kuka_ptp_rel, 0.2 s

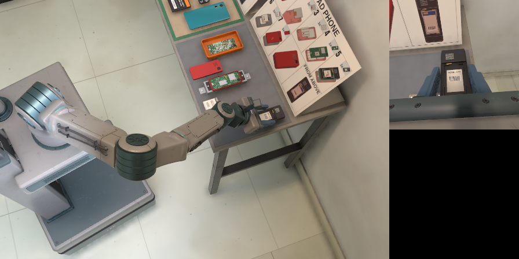R joints -111 -66 -125 100 31 -23 98, 679 -314 48, 79 -17 -59, -21 -98 0, 49. Torso joints 472. Base. Camera 158 -659 1397, 20 30 -93, 85 -52 1

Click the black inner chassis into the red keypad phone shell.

PTP_REL {A1 -0.16, A2 2.35, A3 0.85, A4 3.52, A5 0.30, A6 -2.18, A7 2.05}
GRIP(39.8)
